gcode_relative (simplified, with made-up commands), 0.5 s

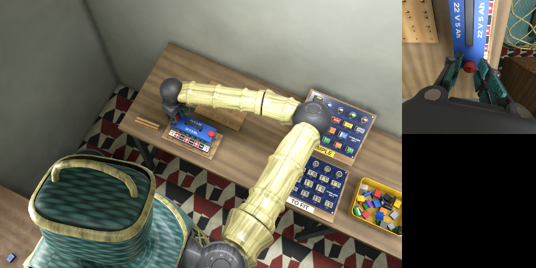R 575 114 925, 0 0 -100, -92 38 0, 34. Base. Camera 64 -168 2269, 33 11 -94, 34 -94 1

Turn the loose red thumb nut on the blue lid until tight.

G91 G1 X-0.2 Y0.3 Z0.1 A0.0 B0.0 C0.2 S0.5
